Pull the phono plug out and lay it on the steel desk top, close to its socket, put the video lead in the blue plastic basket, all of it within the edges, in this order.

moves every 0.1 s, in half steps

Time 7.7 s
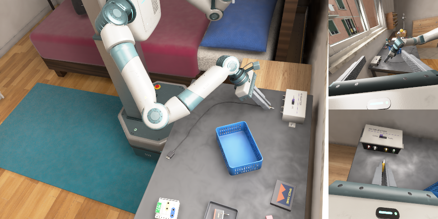C549 R570732438559578477464500407008e457701415 L565657528499519402400504502128e536722619

R497508501502500501518
hold
hold
hold
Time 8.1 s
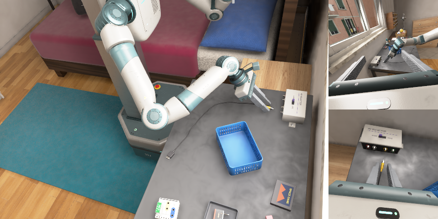C549 R570732438559578477464500407027e457701415 L565657527499519402400504502128e536722619

R498504504 L500502500
R494492506e511482492
R486474508e509474487
R470448509500496500500
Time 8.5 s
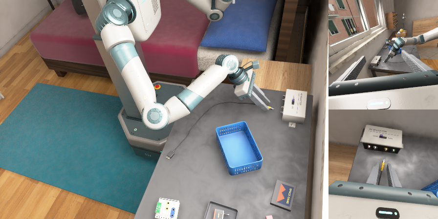C549 R569729439558578478464500407026e457699414 L566657527499519402400504502128e536722619

R450434509500488500503 L498500504
R427446508500476500500
R409462504499468502500
R397478505499460502500
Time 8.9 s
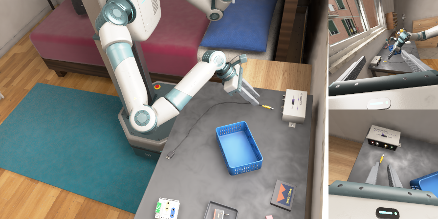C549 R556720440561578486478500402029e448693407 L565657528499519402400504502128e536722619

R394486505500458500504
R394488505500456500500
R394490505502456501500
R392488504502456501500
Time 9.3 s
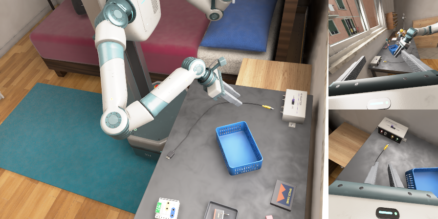C549 R538718440562578502503500400033e426683398 L565657527499519402400504502128e536722619

R392490504502458501504
R392490504500458500500
R392490504500456500500
R395490504502458501500
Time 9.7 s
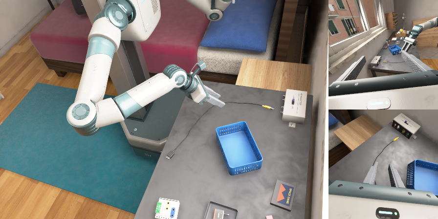C549 R519716441559579517529499404037e404665394 L565657527499519402400504502128e536722619

R402490503502462501500
R423490503500470500500
R445494504500478500503
R469496503 L499502502
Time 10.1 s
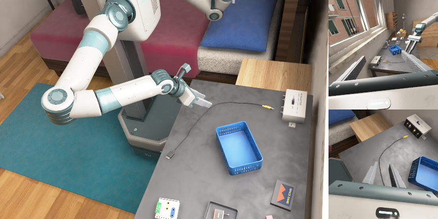C549 R507714441556579527545500410040e391648394 L565657527499519402400504502128e536722619

hold
hold
hold
R499502502
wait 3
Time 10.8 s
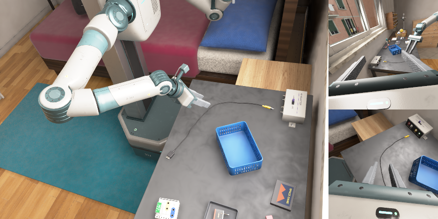C549 R506714441555579528546500411040e390645395 L565657527499519402400504502128e536722619

R503518506500496500500
R507534513500492500500
R513556518500486500500
R516566520500486500500
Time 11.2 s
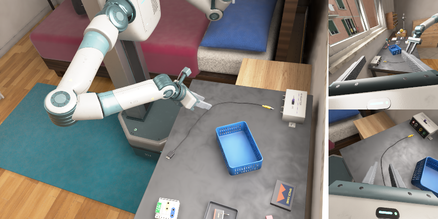C549 R507721443553579531550500414040e392650394 L565657527499519402400504502128e536722619

R514566517500488500500
R508556511
R502546508498496499500
R500536504
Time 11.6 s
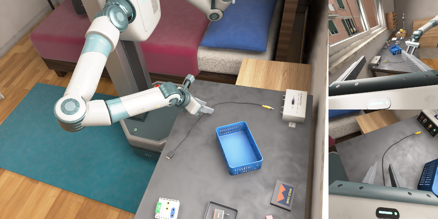C549 R509730445552579534554500416040e396658394 L565657527499519402400504502128e536722619

R501524503
R499512502
hold
R499504502499500502460
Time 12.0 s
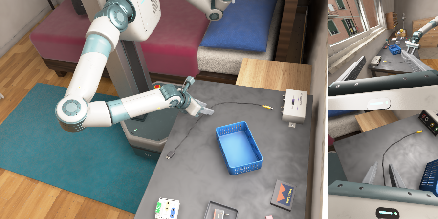C549 R509732445552579534555500416040e396660394 L565657527499519402400504502128e536722619

hold
hold
hold
R501498503500502500500
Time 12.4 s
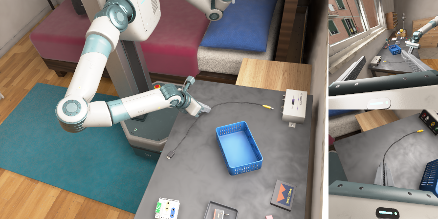C549 R508732444551579534555500416002e396660394 L565657527499519402400504502128e536722619

R501488503501504498500
R502472501501506498500
R501454498
R505440496498508499500
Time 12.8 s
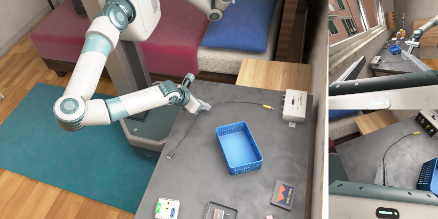C549 R509726444553579532552500415002e396658394 L565657527499519402400504502128e536722619

R507428492499512497500
R510418490499520497500
R509406489502526496500
R511394488502530496500
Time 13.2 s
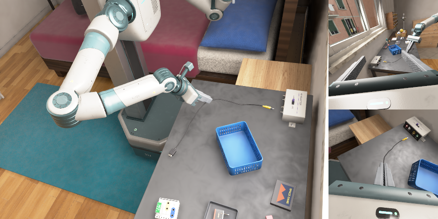C549 R511712442557578525541499409002e394652394 L565657527499519402400504502128e536722619

R511382483500532496500
R514378483500534496500
R514378483500534496500
R513386484500534496500
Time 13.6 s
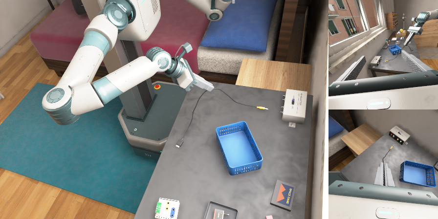C549 R513690439563577513522499402002e393647394 L565657527499519402400504502128e536722619

R510398485500532496500e537510491
R509408487500528496500
R509416487500524496500
R510424490499522497500
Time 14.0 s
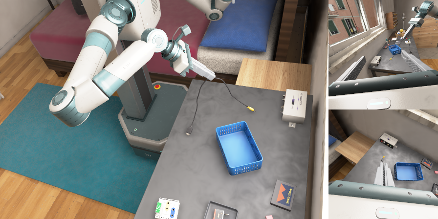C549 R515674436566575503505499400002e399649393 L565657527499519402400504502128e536722619

R509432491499520497500
R508438493499520497500
R506444494499520497500
R503444499499520497500
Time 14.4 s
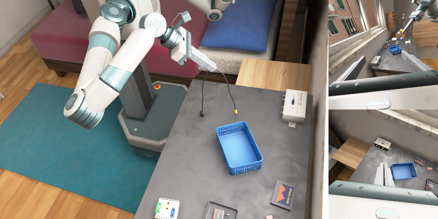C549 R516663434567574495493499400002e410652391 L565657527499519402400504502128e536722619

R496436507499518497500
R497432501499520497500
R502432483501522498500
R510440465501522498500
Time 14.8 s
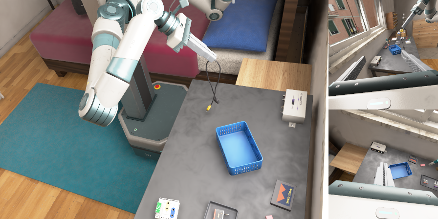C549 R517651433567573487481500402002e422651391 L565657527499519402400504502128e536722619

R514448453499522497500
R517454448499520497500
R519456444499514497500e521466500
R522462435499510497500e503466499
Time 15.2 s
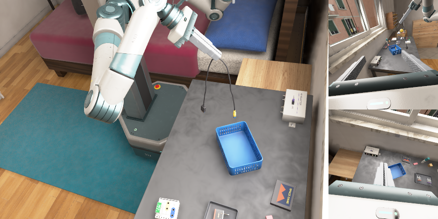C549 R520643424565573480471500404002e427648390 L565657527499519402400504502128e536722619

R527468421e496474500
R533476411499504497500
R538484402
R540492399498504499500
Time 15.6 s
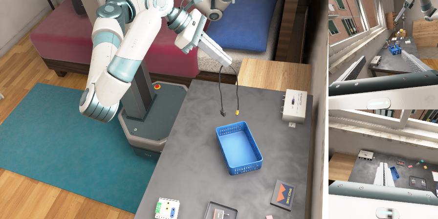C549 R526639408566573479469500405002e424646390 L565657527499519402400504502128e536721619

R542498400
R538500407498504499500
R535500416
R528498429
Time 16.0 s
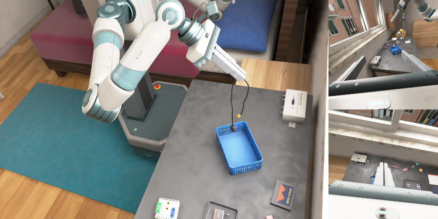C549 R533638392565573478467500405002e426647390 L565657527499519402400504502128e536721619

R523498442
R518500455498502499500
R516500463
R514500471498502499500
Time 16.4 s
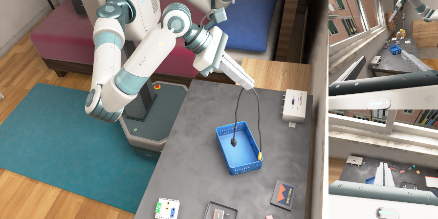C549 R536638383565573477467500406002e428647391 L565657527499519402400504502128e536721619

R509500480
R504500489
hold
hold
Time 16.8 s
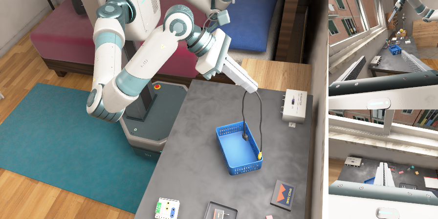C549 R538638381565572477466500406002e429647391 L565657527499519402400504502128e536721619

R499500502
hold
hold
hold
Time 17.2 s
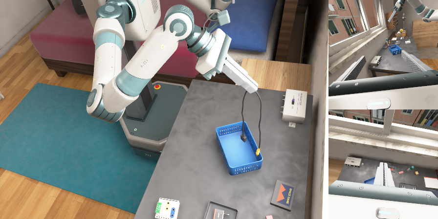C549 R538638381565572477466500406002e429647391 L565657527499519402400504502128e536721620

hold
hold
hold
hold
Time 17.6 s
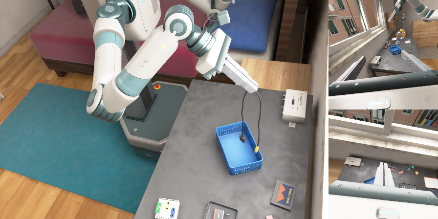C549 R538638381565572477466500406002e429647391 L565657527499519402400504502128e536721619

hold
hold
hold
hold
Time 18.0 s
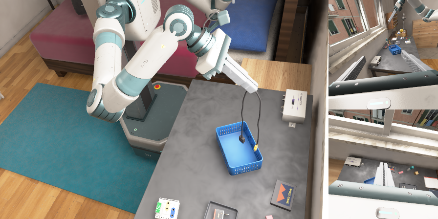C549 R538638381565572477466500406002e429647391 L565657527499519402400504502128e536721619

hold
hold
hold
hold
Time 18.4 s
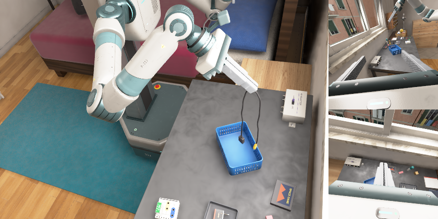C549 R538638381565572477466500406002e429647391 L565657527499519402400504502128e536721619

hold
hold
hold
hold
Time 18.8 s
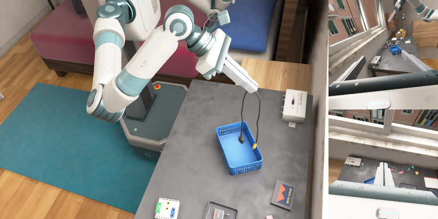C549 R538638381565572477466500406002e429647391 L565657527499519402400504502128e536721619

hold
hold
hold
hold
hold
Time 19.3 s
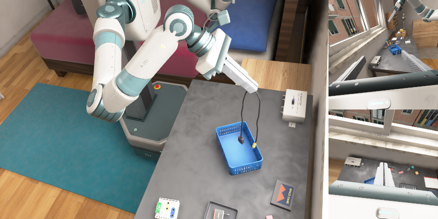C549 R538638381565572477466500406002e429647391 L565657527499519402400504502128e536721619

hold
R501518498
R505534496
R508552490502500501500
R509562489501500503500
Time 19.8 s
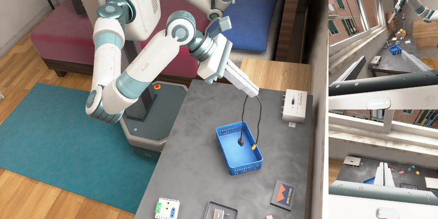C549 R539643380565572477466500406002e428649391 L565657527499519402400504502128e536721619

R510572490
R509578496501500503500
R501572523501500503500
R491562554501500503500
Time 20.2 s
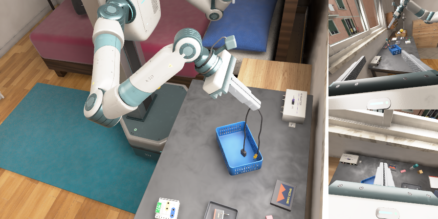C549 R540656379564574478467500406002e425653391 L565657527499519402400504502128e536721619

R482548579501500503500e487502499
R477542590501500503500
R476546592503500504500
R477556588503500504500
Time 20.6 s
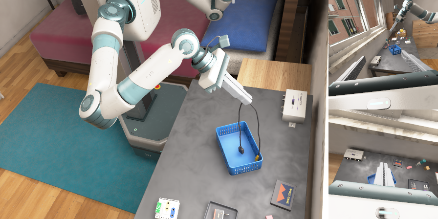C549 R537664393563575477466500406002e421654391 L565657527499519402400504502128e536722619

R476566576502500505500
R475578566503500506500
R473586553503498506500
R471590541503498506500
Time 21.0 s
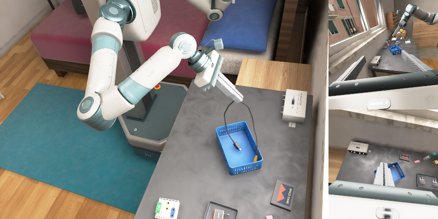C549 R533676405560577478466500406002e418657391 L565657527499519402400504502128e536722619

R464592519
R460592498502500505500
R456592485503500506500
R456590476503500506500
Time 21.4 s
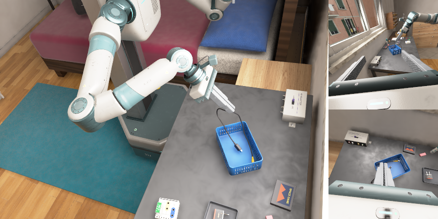C549 R527692406558579479466500406002e409657392 L565657527499519402400504502128e536722619

R462592470502500505500
R472592464502500505500
R489590457502500505500
R504586452502500505500
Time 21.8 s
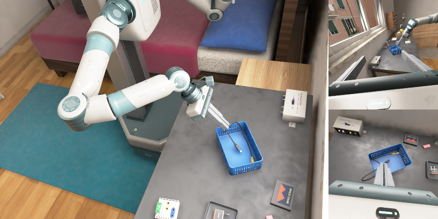C549 R522708399555581481467500406002e402656393 L565657527499519402400504502128e536722619

R515580451
R522572453501502503500
R527560455
R529550459499500502500
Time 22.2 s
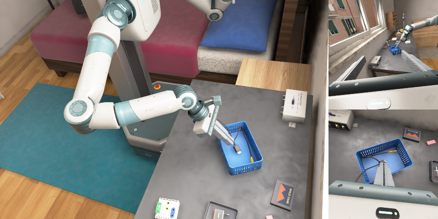C549 R525721391553583482466501406002e405662393 L565657527499519402400504502128e536722619

R529540464
R526530469e530518500
R519518483e519506499
R509508491
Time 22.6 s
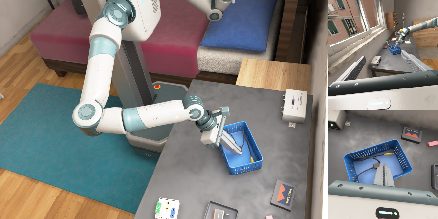C549 R530727385553583482467500406002e410666393 L565657527499519402400504502128e536721619

hold
R499500502
hold
hold
